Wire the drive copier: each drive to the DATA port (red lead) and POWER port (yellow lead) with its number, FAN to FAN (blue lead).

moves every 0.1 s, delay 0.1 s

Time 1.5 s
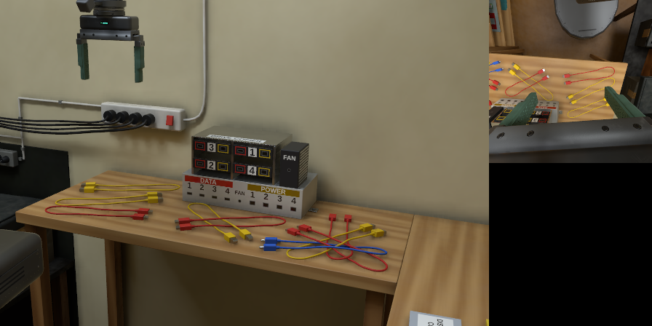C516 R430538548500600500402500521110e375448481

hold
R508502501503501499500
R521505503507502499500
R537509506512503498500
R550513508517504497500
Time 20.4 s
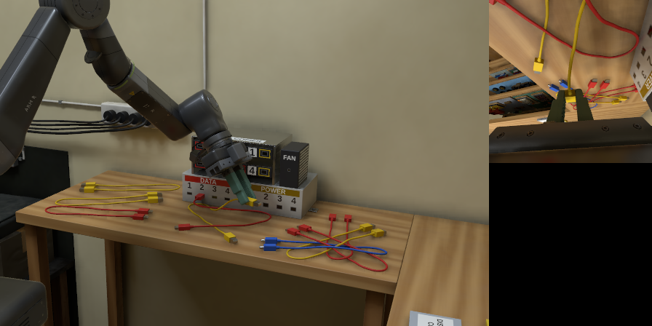C516 R505601548552580471548500588016e417495522

R503490513500466499500
R503493512500466499500
R503496511501466499500
R502499509501467499500
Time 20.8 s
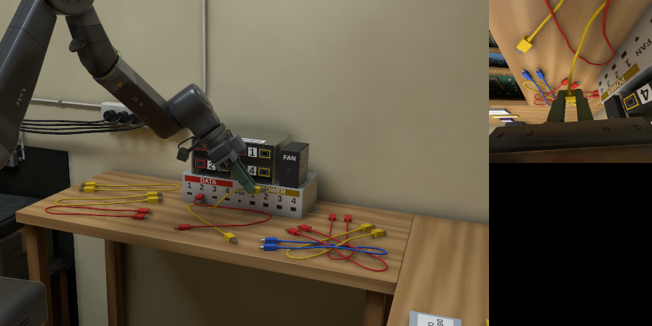C516 R507598554561579500499500600016e415490514

R501502506501473499500
R500503504500479500500
R500504503500482500500
R500504503500483500500
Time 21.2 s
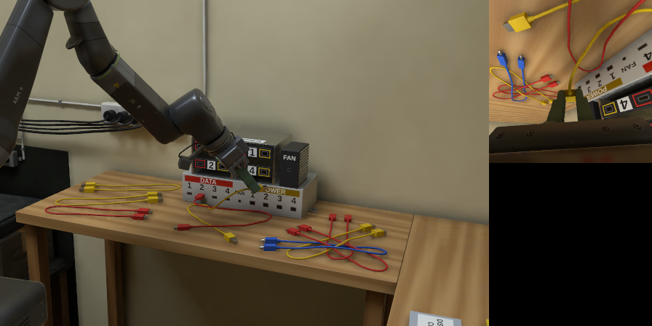C516 R508599556558579521466500594016e416490511

R500505502500484499500
R500505502500484499500
R499506501499484500500
R498506502499484501500
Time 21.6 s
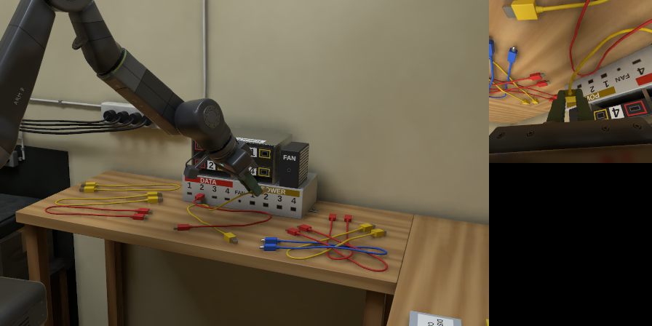C516 R509601557552578535444500583016e418490511

R499508504500482500500
R500511505500478500500
R500514507500476500500
R502517511501475500500
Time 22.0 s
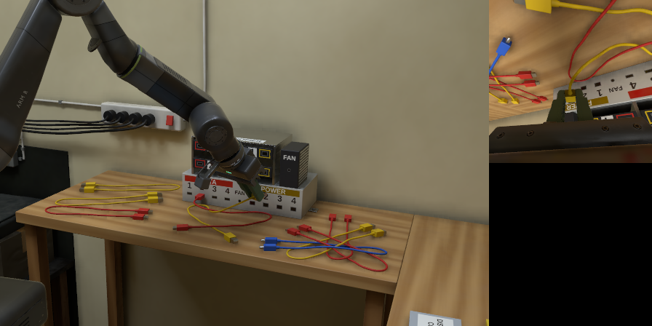C516 R509605559541579547424500566016e423492509

R503520514501476500500
R504521516500483500500
R503517515500491500500
R501509508
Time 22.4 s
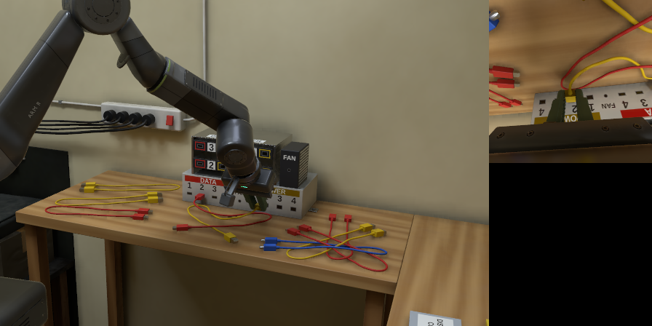C516 R511613564524578557408500539016e434500510

R500502502
hold
hold
R500498502
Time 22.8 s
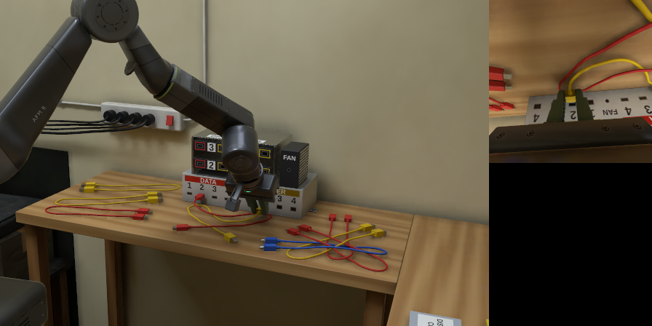C516 R512616567522578558407500536016e436503511

R500498504
R501498506
R501498506
R501499505
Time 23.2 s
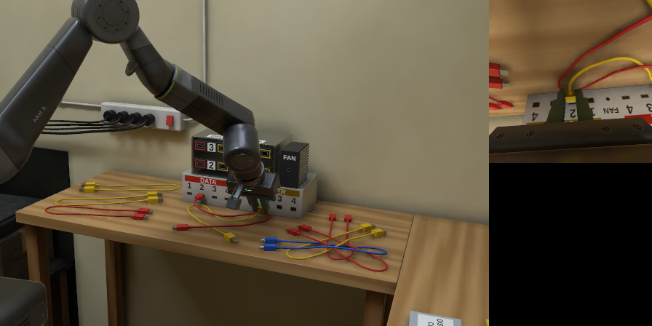C516 R513615569522578558407500536016e436503512

R501499504
R501499504
R502499505
hold
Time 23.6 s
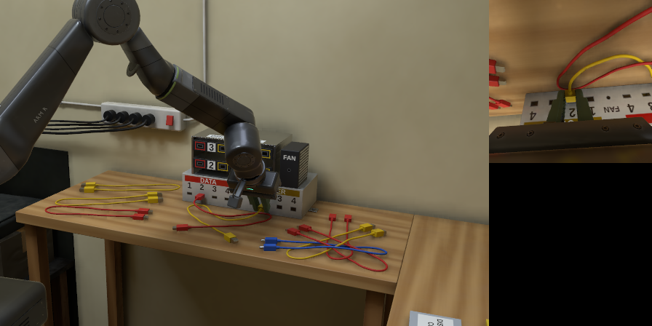C516 R513615570522579558407500536016e436504513

R501499504
hold
hold
R502500506502500499500
R503501511503500499500
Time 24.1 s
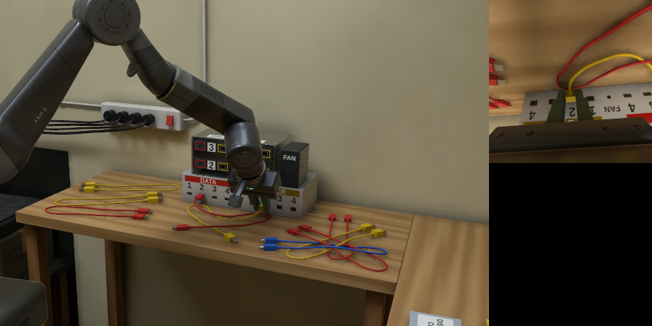C516 R513615571522579558407500536016e437504514

R504501512503500499500
R504502513503500498500
hold
hold
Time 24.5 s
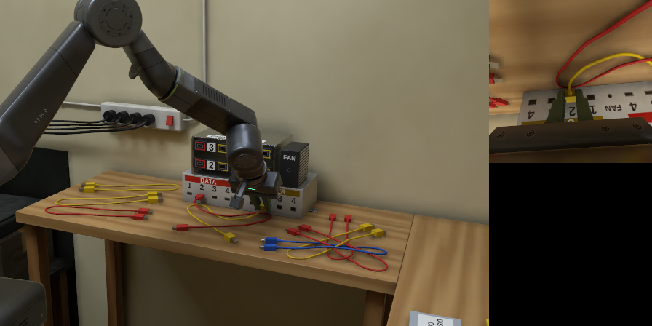C516 R514616572522577560406500535016e437505514

R501500503500500500500
R500499498498500500500
R499499498
R499499499499500500510
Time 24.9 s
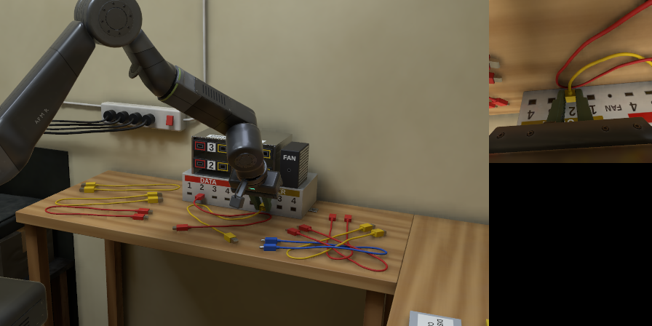C516 R514615572522578559406500535016e437505514

R499499499
hold
hold
hold
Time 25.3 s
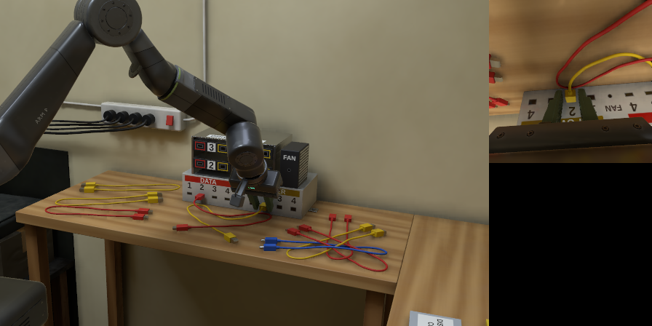C516 R514616572522579558406500535026e437505514

hold
R494488492500497500500
R488478484499492500500
R481475478498482500500
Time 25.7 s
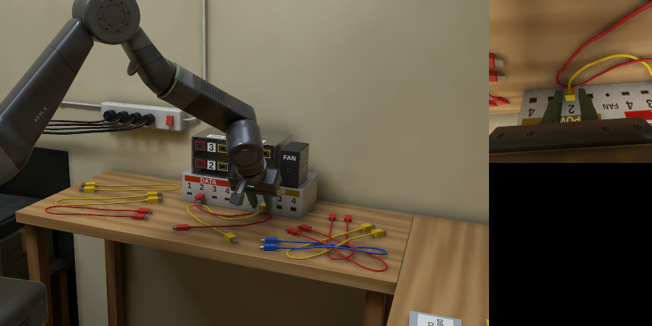C516 R512613570520579558405500532026e436503513

R475482479497472500500
R473488482497467500500
R473493485496466500500
R474496487496467499500
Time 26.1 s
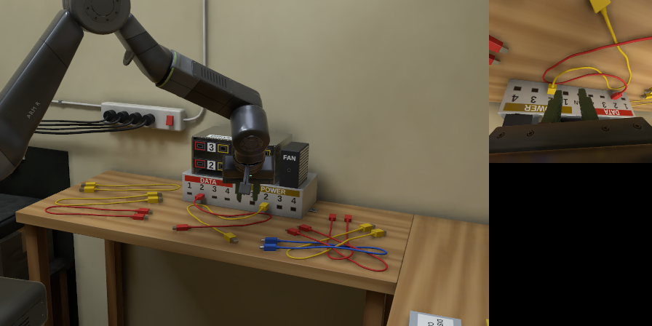C516 R502606562496581558400501493026e434499507

R475498488496467499500
R475499489496466499500
R475500489496466498500
R475500489497467498500
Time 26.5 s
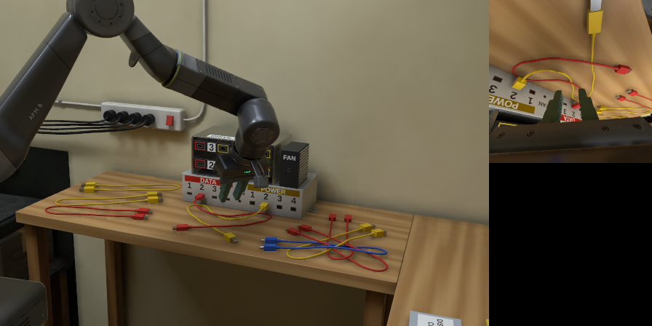C516 R492605558472585545416500446026e435500508

R475500489498467497500
R475500490498467497500
R475500490498468497500
R476501490498469497500
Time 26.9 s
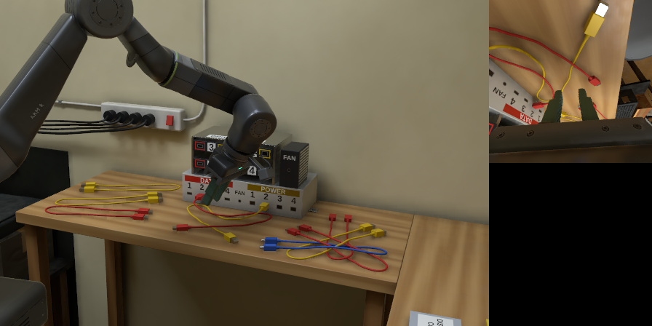C516 R481606554458588524451501413026e434501512

R477502489499469496500
R478504490499471496500
R480506491499473497500
R483512493500479498500
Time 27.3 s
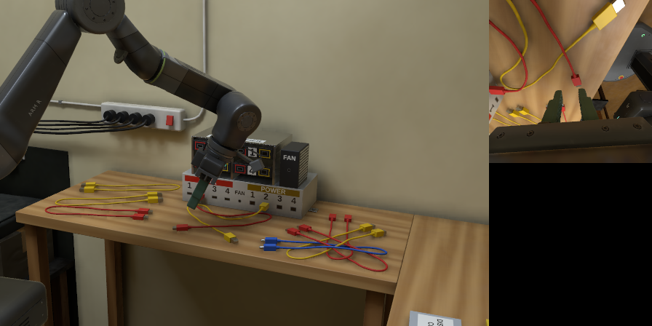C516 R471607550457590503493500400026e429499517

R488515495500485498500
R494510497500492499500
hold
R499500499
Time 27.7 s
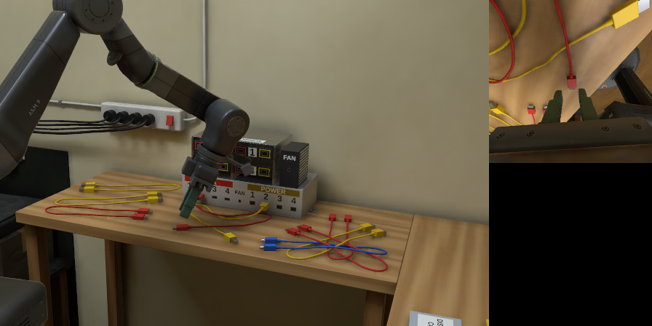C516 R467612549459591495512500401026e427500520

hold
R499500499
R499507498500501500500
R499515497500502500500
R499518498500502500500
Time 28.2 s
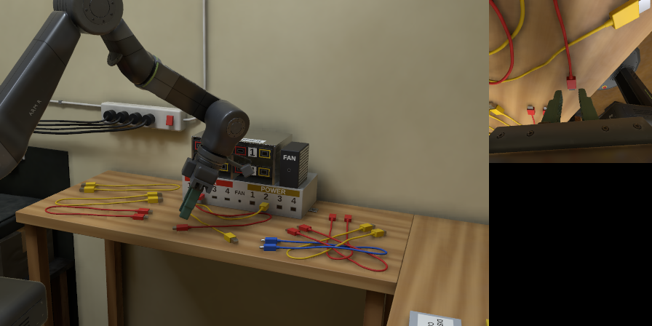C516 R467614549459591495511500401026e428501521

R499515499
R499509499
hold
hold
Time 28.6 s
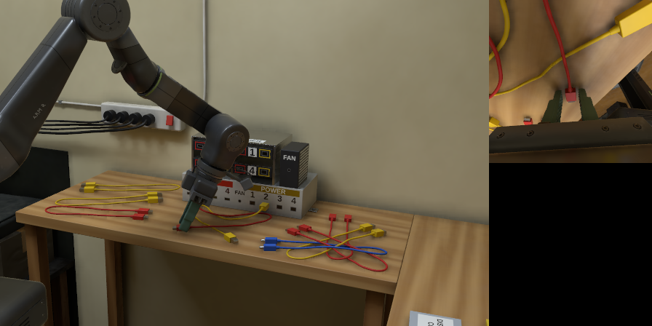C516 R467620548458591496510500400026e430503522

R499499500501500499474
hold
R499499499500500500500
hold
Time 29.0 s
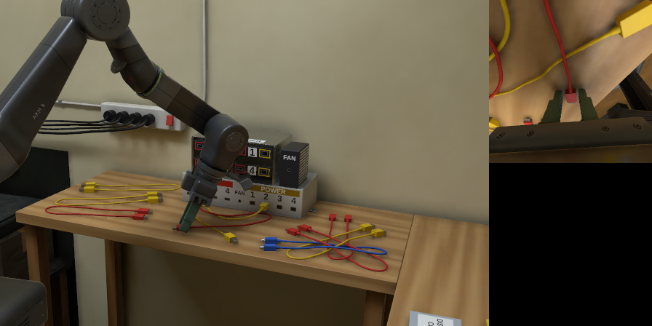C516 R467620548459591497510501400025e430503522

hold
hold
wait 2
R499484501500504500500
R499470504500509500500
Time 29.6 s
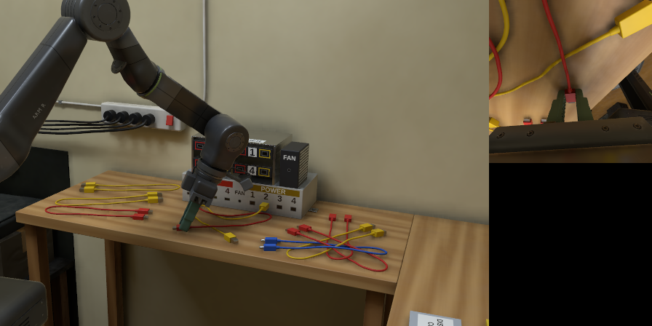C516 R467620548459591496509500400016e430503522

R499465508500518500500
R499469513500528501500
R499476515500533501500
R498482516501534500500
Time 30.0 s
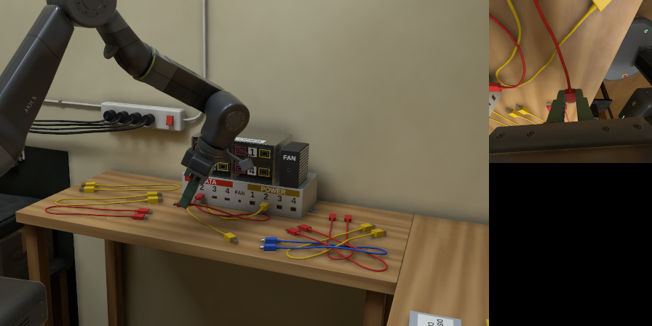C516 R468606553459591509478500403016e425497516

R498486516501534500500
R499486516501534501500
R499487515500534501500
R498487516500533500500
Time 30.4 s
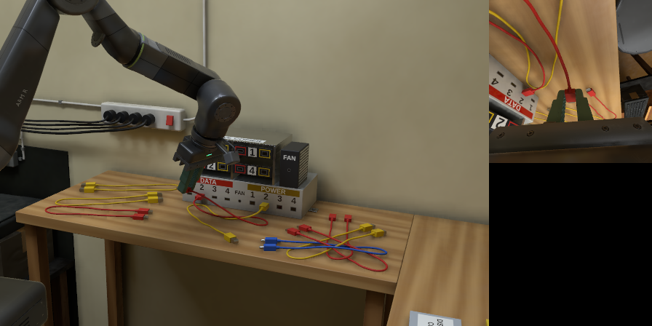C516 R468600560468590529433500426016e420491511

R498487516501533500500
R499487516501534500500
R499487515500534500500
R498487516500534500500
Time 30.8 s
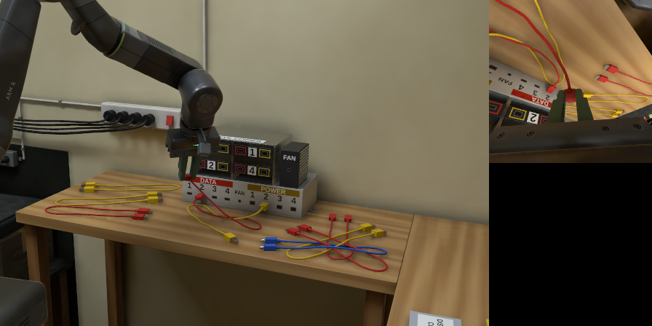C516 R468595567486590541406500467016e412486508

R499489516501533500500
R500491517501531500500
R501495520501529500500
R502500523501526500500
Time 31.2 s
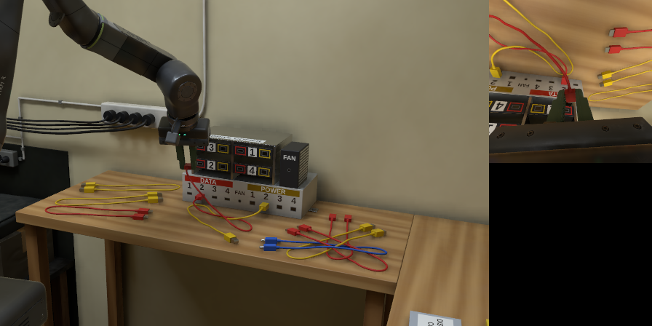C516 R469591575508590543402500518016e402483507

R503508523500518500500
R504512520500510500500
R503508512
R501502504
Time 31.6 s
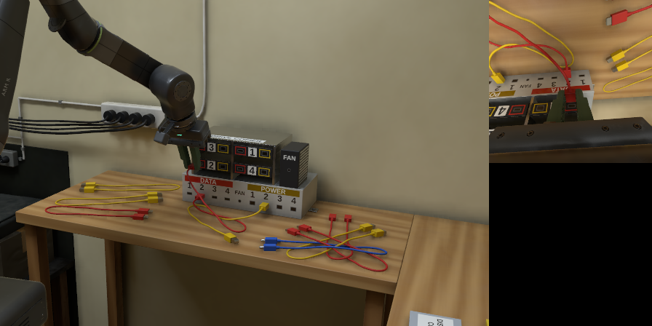C516 R470595583515590541406500535016e403485513

hold
hold
R499499501501501500500
R500499503
